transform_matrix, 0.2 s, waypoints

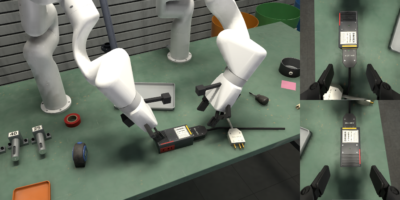R 493 -116 100, 13 47 -87, 96 -28 0, 89. L 544 74 99, -14 -48 -87, -96 28 0, 75. Camera 1045 -472 774, -65 40 -64, 55 84 -3
right matrix: 0.242 0.961 0.135 0.493 0.838 -0.277 0.471 -0.116 0.490 -0.001 -0.872 0.100; gripper: 0.089
left matrix: -0.242 -0.960 -0.142 0.544 -0.832 0.281 -0.479 0.074 0.499 0.002 -0.866 0.099; gripper: 0.075

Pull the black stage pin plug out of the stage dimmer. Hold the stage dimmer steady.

right matrix: 0.240 0.961 0.135 0.494 0.838 -0.276 0.472 -0.113 0.491 -0.001 -0.871 0.095
left matrix: -0.243 -0.960 -0.141 0.543 -0.832 0.281 -0.479 0.072 0.499 0.001 -0.866 0.094
